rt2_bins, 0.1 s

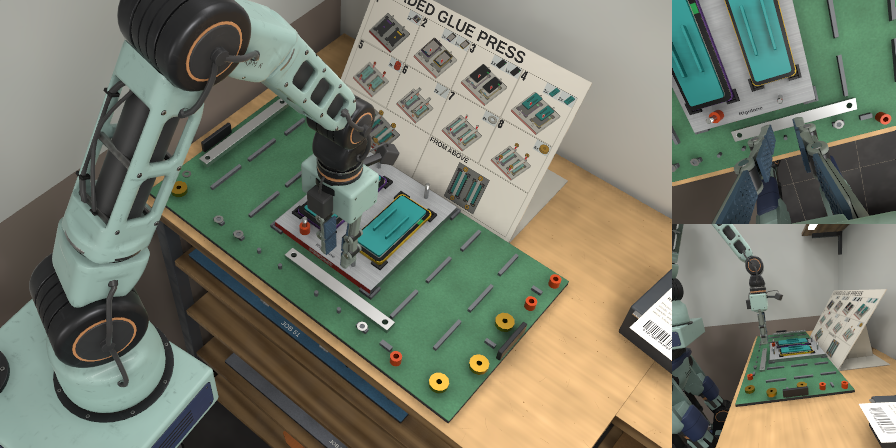R 402 -92 103, 0 0 -100, -14 -99 0, 28. Base. Camera -250 -516 1137, 52 34 -78, 56 -83 1

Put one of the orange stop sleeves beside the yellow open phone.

0 119 108 128 128 128 128 204 128 128 128
